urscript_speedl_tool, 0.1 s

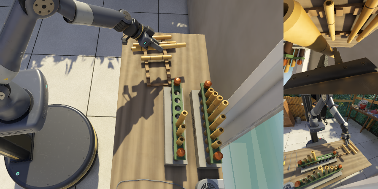R 103 797 645, 75 66 -4, -17 25 95, 21. Base. Camera 903, 3 89 45, 100 -3 0

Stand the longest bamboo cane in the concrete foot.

speedl(in_tool([-0.037, -0.142, -0.040, 0.20, 0.16, -0.67]), a=5)
rq_move(255)
set_base([0.000, 0.000, 0.00])
